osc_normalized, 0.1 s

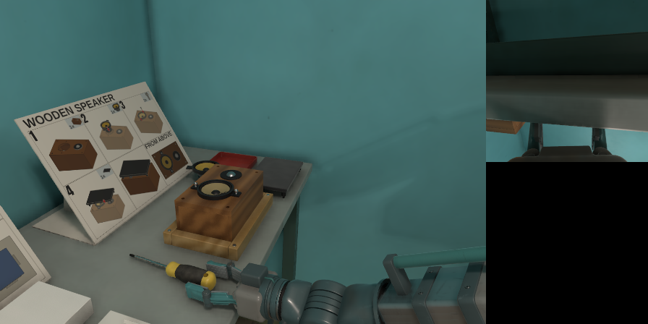R 696 -159 17, 98 -12 -14, 12 99 0, 52. Base. Camera 438 286 466, 34 -85 -40, -93 -37 -1

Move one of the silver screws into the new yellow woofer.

[0.000, 0.000, 0.084, -0.025, -0.002, 0.014, -0.09, 0.000, 0.000, 0.000]
